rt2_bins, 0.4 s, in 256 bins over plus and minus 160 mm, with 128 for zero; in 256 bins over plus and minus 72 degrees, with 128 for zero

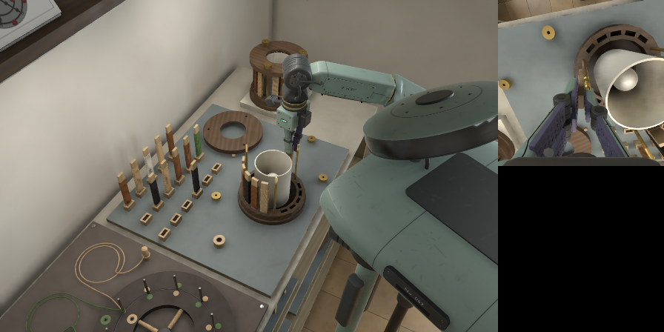R 541 -53 1027, 0 0 -100, -27 96 0, 7. Base. Camera -141 603 1916, 56 -42 -72, -60 -80 0

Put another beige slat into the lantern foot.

0 128 128 128 128 128 128 204 128 128 128
